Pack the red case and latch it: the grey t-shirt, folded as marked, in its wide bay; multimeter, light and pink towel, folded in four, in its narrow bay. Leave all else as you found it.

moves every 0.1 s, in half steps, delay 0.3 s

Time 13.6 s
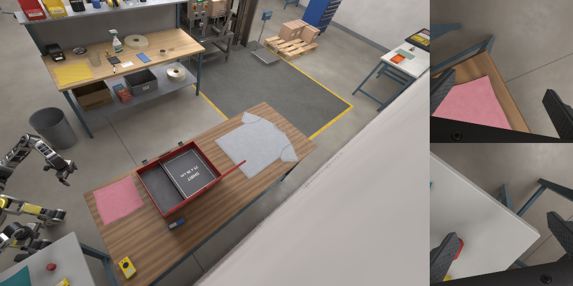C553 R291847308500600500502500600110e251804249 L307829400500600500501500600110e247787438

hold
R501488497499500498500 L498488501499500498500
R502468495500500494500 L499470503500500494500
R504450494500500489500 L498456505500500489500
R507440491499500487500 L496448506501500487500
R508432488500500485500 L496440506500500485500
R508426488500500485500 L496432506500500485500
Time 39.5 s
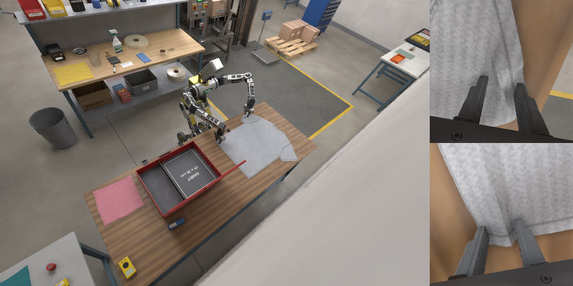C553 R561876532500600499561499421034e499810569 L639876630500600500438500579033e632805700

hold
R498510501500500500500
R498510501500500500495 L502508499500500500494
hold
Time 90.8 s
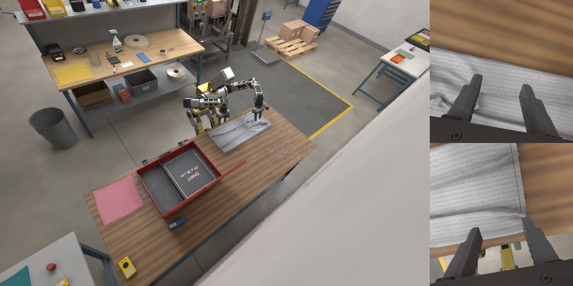C553 R561821545509599489421500438051e486780553 L644816562520595476421500438048e631780646

R500452500e501458502 L500452500e499458498
R500460500e500460500 L500458500e500460500
R500466500e499462498 L500466500e503462501
R500478500e499468496 L500478500e505466502
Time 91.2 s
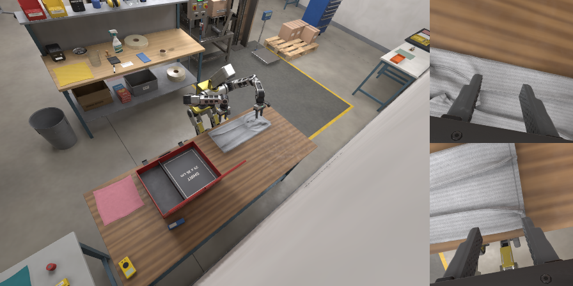C553 R561811545509599489421500438051e486771554 L644806562520595476421500438048e630771646

hold
hold
hold
hold
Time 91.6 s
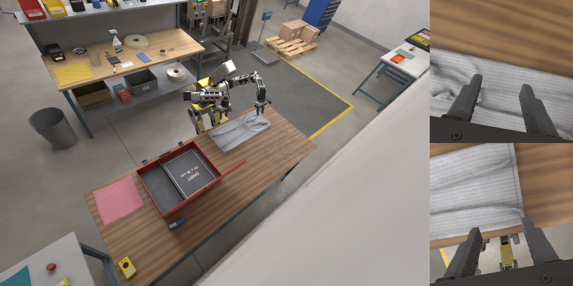C553 R561804545509599489421500438051e486762554 L643799562520595476421500438048e631763646

hold
B500500501
B500500506
B500500514
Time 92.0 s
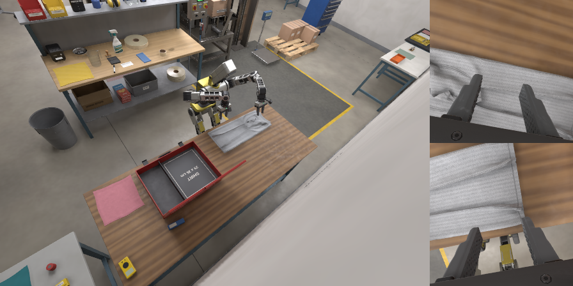C553 R561804545508599489421500438051e486762554 L644799562520595476421500438048e631762646

B500500522
L503500501 B500500530
R503500501 B500500537
B500500543
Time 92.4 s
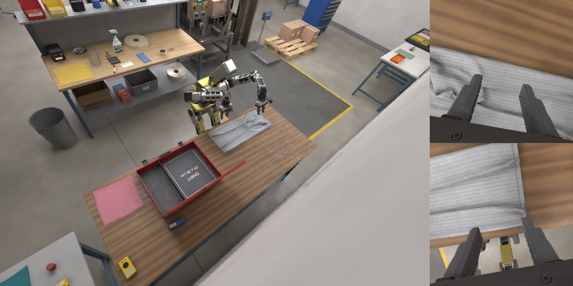C553 R564804546509599489423500436051e488762553 L646799565520595476423501436048e631762648

B500500550
B500500556
L501500502 B500500561
B500500566
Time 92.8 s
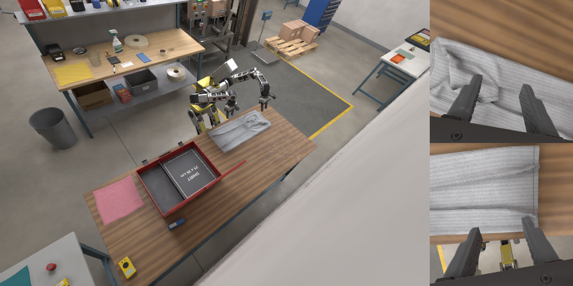C553 R577804551510599491432500427051e499762548 L656799579523595479431500427048e631762659

B500500571
B500500574
B500500577
B500500579
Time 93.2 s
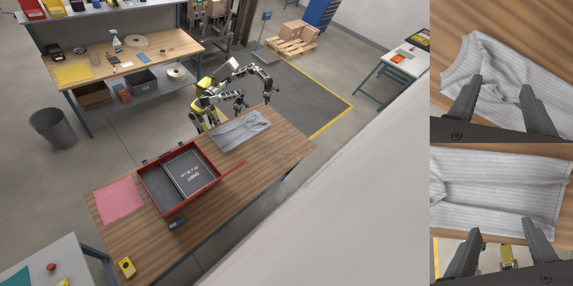C553 R596804561512599493447500415051e519762543 L668799605527595484447500415048e628762677

R501500502 B500500581
B500500582
B500500582
B500500581
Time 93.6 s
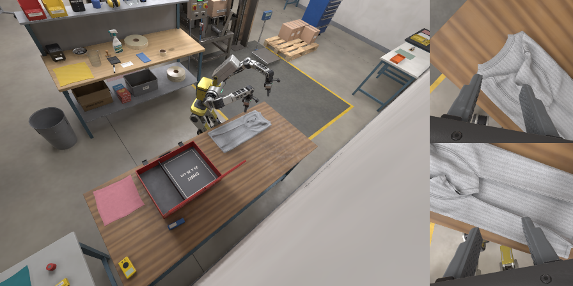C553 R617804578513599496469500405051e546762543 L676799638530595490468500405048e620762698

B500500579
B500500577
B500500574
B500500571
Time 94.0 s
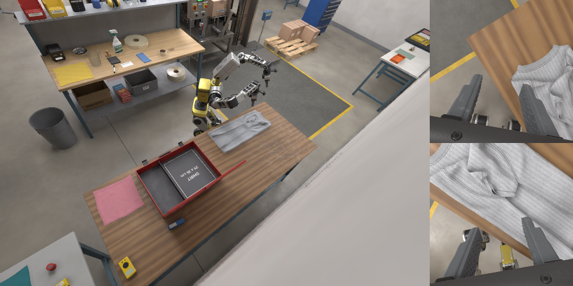C553 R633804601514599499494500400051e573762549 L675799674531595498493500400048e606762718

B500500566
R499500498 B500500561
B500500556
B500500551
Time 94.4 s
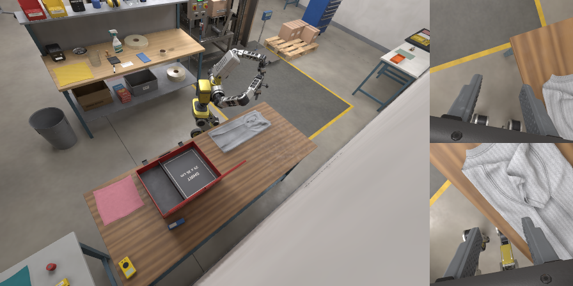C553 R642804625513599502516500401051e596762561 L667799705531595505516500401048e589762733

B500500544
B500500537
L501500497 B500500529
B500500522
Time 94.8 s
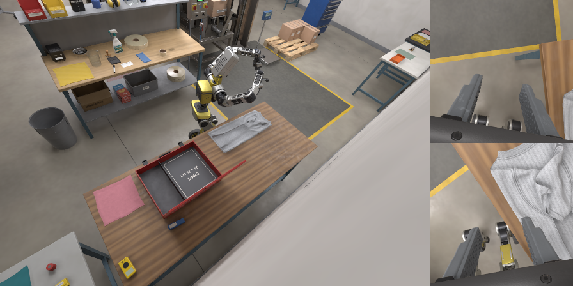C553 R645804643513599504532500405051e611762573 L656799726530595510532500405048e574762741

R501500497 B500500515
B500500507
B505500501
L501500497 B516500500
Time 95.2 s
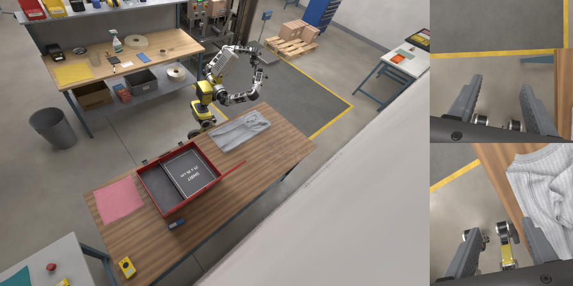C553 R645804652513599505540500408051e618762580 L650799736529595513540500408048e566762744

B531500500
B544500500
B553500500
B558500500
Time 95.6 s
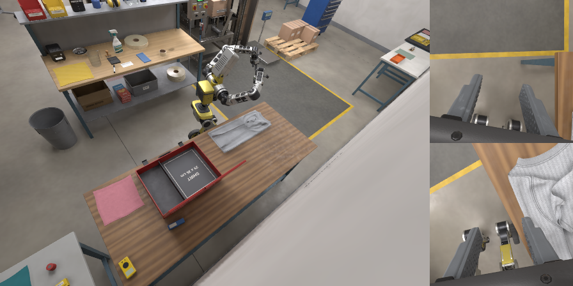C553 R649803654513599506541500409051e622762582 L653798738529595513540500409048e568762746

B559500500
B556500501
B549500501
B538500500
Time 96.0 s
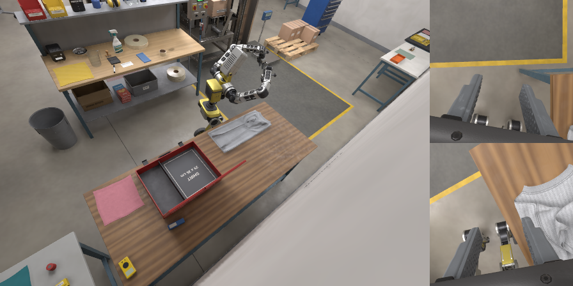C553 R671804665513599506541500409051e642762592 L675799749528595513540500409048e588762755

B525500500
B511500500
B502500498
B499500493
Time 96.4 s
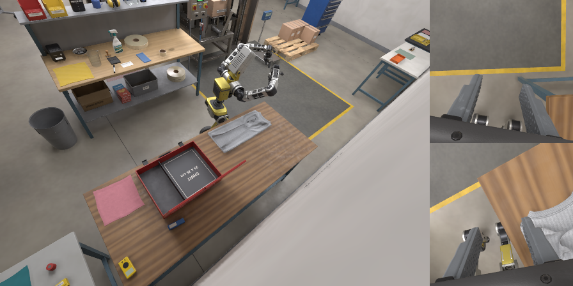C553 R690804674512599506541500409051e662762602 L693799758528595513541500409048e607762765

B500500487
B501500481
B502500475
R499500498 B502500469
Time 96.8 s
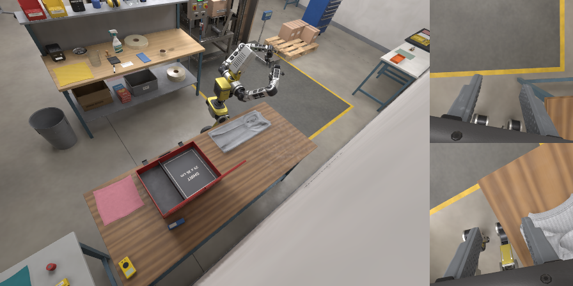C553 R690804673513599505540500408051e663762602 L695799756529595513539500408048e611762766

B502500464
B502500459
B502500454
R499500498 L501500497 B502500449
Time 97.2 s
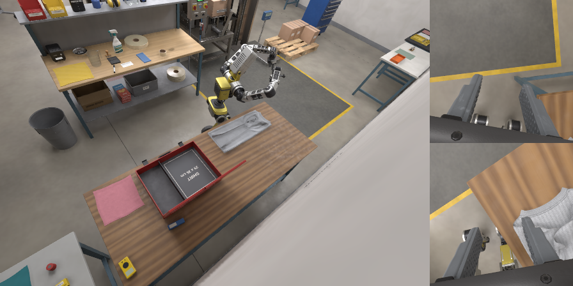C553 R690804664513599504532500405051e658762596 L702799747530595510532500405048e618762764

B503500445
B503500441
B503500436
B503500432
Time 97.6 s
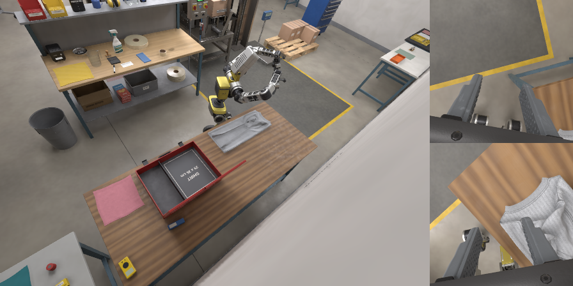C553 R688804648514599503518500402051e647762586 L712799728531595506517500401048e631762757

R499500498500502500500 B503500429
B503499427
B503499424
B504500421
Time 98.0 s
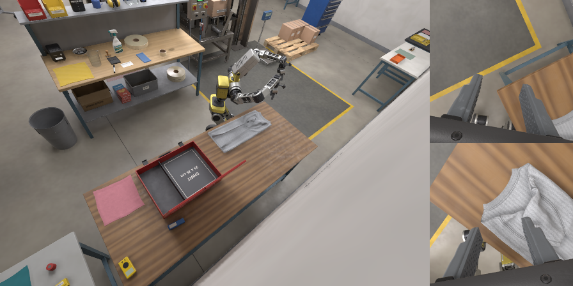C553 R682804627514599500497500400051e630762575 L722799701531595500497501400048e647763746

B504500419
L500500500 B504500418
B503500417
B503500416
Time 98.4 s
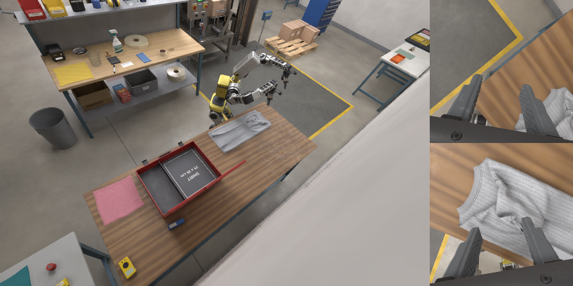C553 R669804604513599496473500404051e607762566 L725799667530595492474501404048e663763729

B504499416
B504499416
B504500417
B504500418
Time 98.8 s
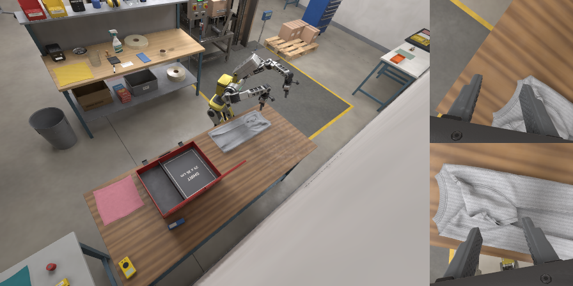C553 R652804586512599494452500412051e580762564 L721799635528595486453501412048e676763706

B503500419
B503500421
B503500423
B504500426
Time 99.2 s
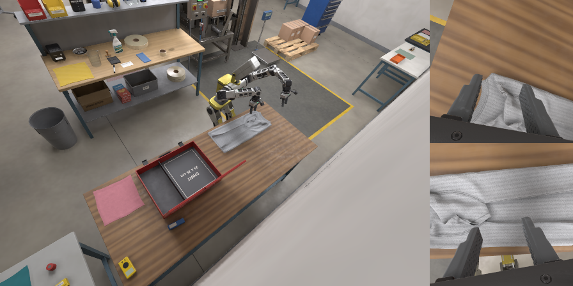C553 R626804570510599490429500430051e553762568 L706799596522595478429500429048e683763681

B504500429
B503499432
B502499436
B502500440
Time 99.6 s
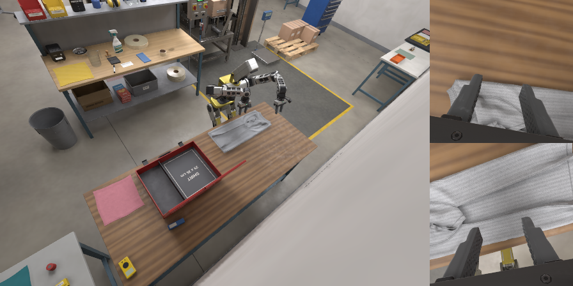C553 R602804562507599488415500448051e530762578 L685799570517595474415501448048e683762657

B503500444
B503500448
R502500499 L502500499 B502500453
B502500458
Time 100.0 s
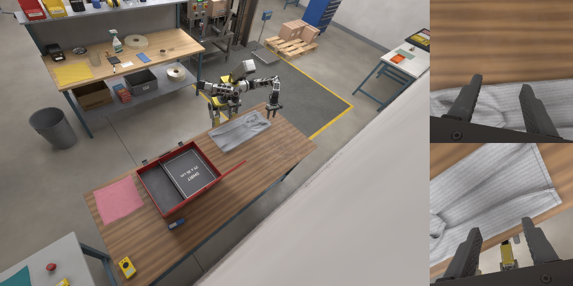C553 R580804561505599487406500466051e512762590 L664799552511595471406501465048e678762637

B501500464
B501500469
B501500474
B501500480
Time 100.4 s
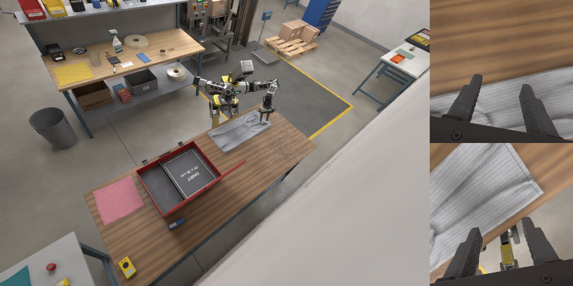C553 R566804562503599487402500479051e502762601 L647799541507595470402501479048e672763623

L503500501 B501500486
R502500499500498500500 B501500492
hold
B500500499
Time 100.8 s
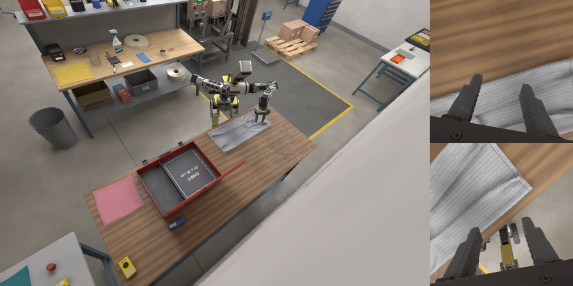C553 R558804563502599486401500486051e497762608 L637799537505595469401501486048e668763616

B500500498
B500500496
B500500494
B500500493
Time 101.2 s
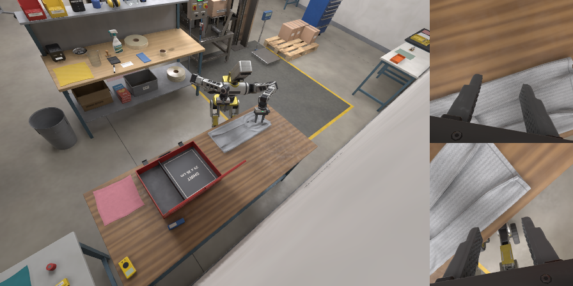C553 R557804564502599486401500487051e496762609 L636799536505595469401500487048e668762615

B500500492
B500500490
B501500489
B501500488
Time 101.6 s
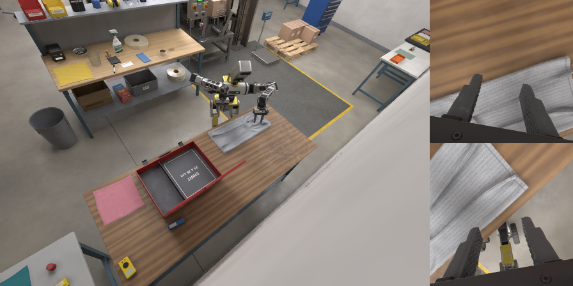C553 R555804564502599486401500488051e495762610 L634799536504595469401500488048e667762614

B501500487
B500500486
B500500485
B501500485
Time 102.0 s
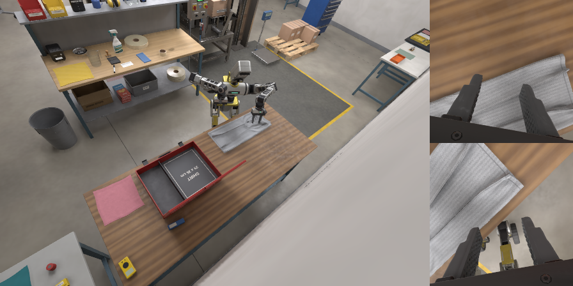C553 R551804565501599486400500492051e493762613 L629799534503595469400500492048e665762611

B501500484
B501500483
B501500483
B501500483
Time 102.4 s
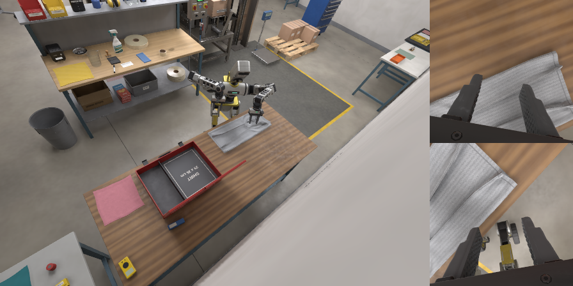C553 R546804567501599486400500496051e490762617 L623799532501595469400500497048e662762607

B501500483
B500500483
B500500483
B501500483
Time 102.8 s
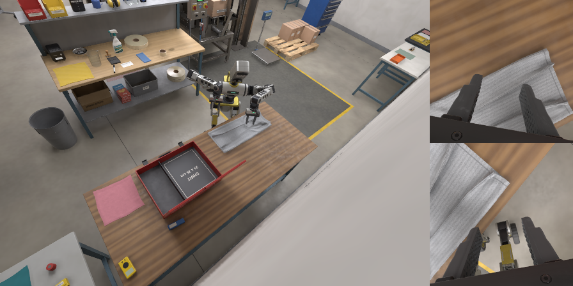C553 R541804569500599486400500502051e488762622 L615799530500595469400500502048e659762603

B501500483
B501500484
B501500485
B501500486
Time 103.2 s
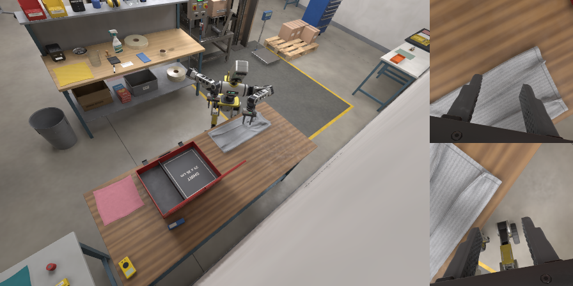C553 R536804571499599486400500507051e486762627 L608799528498595469400500507048e656762599

B500500487
B500500488
B500500489
B501500490
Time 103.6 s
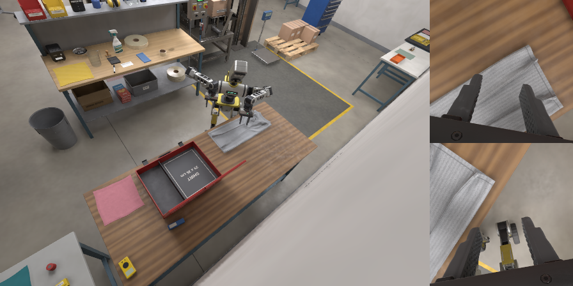C553 R532804573499599486401500511051e484762632 L602799527497595469401500511048e652762596

B501500491
B500500492
B500500494
B500500496
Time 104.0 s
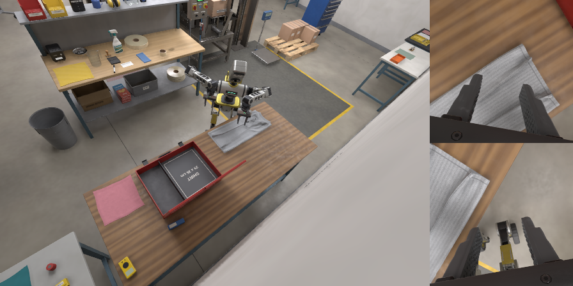C553 R528804575498599486401500515051e483762635 L597799526496595469401500515048e650762593

B500500497
hold
hold
hold
